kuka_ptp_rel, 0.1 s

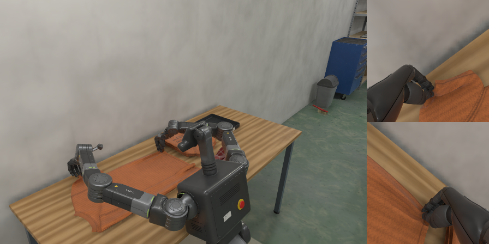R joints 113 46 -94 87 69 -64 46, 677 -240 24, 0 0 -100, 100 2 0, 0, tips 15 40 124, 22 51 126, 4 50 125, -12 47 122, -28 49 110. L joints 116 29 -99 52 84 -58 27, 775 258 47, 0 1 -100, -100 -1 0, 0, tips 15 -40 125, 22 -52 126, 6 -52 126, -12 -48 122, -28 -49 109. Torso joints 119. Base. Camera -512 837 992, 61 -66 -43, -73 -68 2

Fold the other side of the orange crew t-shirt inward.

R: PTP_REL {A1 0.23, A2 0.76, A3 0.10, A4 1.63, A5 -1.16, A6 0.02, A7 1.34}
L: PTP_REL {A1 1.70, A2 1.75, A3 -0.35, A4 3.69, A5 -0.46, A6 -1.00, A7 1.93}
